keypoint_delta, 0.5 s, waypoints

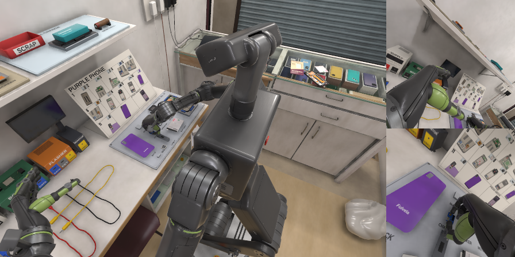R -220 769 653, 0 100 1, -88 -1 47, 10, tips 17 29 106, 18 64 108, 6 43 68, -10 41 60, -21 39 55. L -371 464 244, 19 17 97, 97 11 -21, 96, tips 15 12 123, 21 -106 124, 4 -106 125, -13 -107 122, -28 -104 102. Base. Camera 773, -1 75 66, 100 1 0

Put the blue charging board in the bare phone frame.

R499490500497501503505501499t500502499i500497499m500501498r500500500l500500500 L500500500500500500500500500t500500500 B500500500
